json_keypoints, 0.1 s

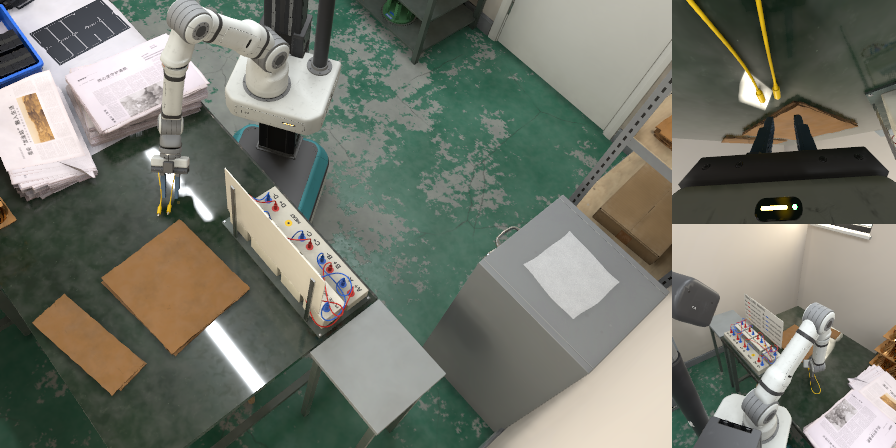R 544 -163 71, 66 18 -73, -25 97 0, 28. Base. Camera 1522 448 1888, -50 -4 -87, -26 96 10
{"arm": {"points": [464.7, -184.4, 158.7, 550.3, -186.4, 71.4, 538.2, -140.2, 71.5]}, "base": [0.0, 0.0, 0.000]}

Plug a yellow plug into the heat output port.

{"arm": {"points": [475.2, -191.4, 135.2, 563.1, -195.3, 50.1, 552.2, -148.7, 50.2]}, "base": [-0.2, 0.0, 0.000]}
